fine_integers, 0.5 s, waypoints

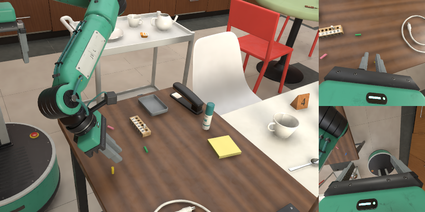R 568 104 1058, 0 0 -100, 0 -100 0, 110. L 745 312 834, 23 54 -81, 91 -41 -1, 21. Camera 1239 84 1386, -66 47 -58, 52 85 8
56847,10388,105819,31396,-3,-29,11000,74509,31245,83389,-22693,-14615,-7299,2149

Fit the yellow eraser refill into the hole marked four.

56872,10368,105800,31406,-6,-15,11000,75822,29481,82716,-23503,-13693,-7660,2149
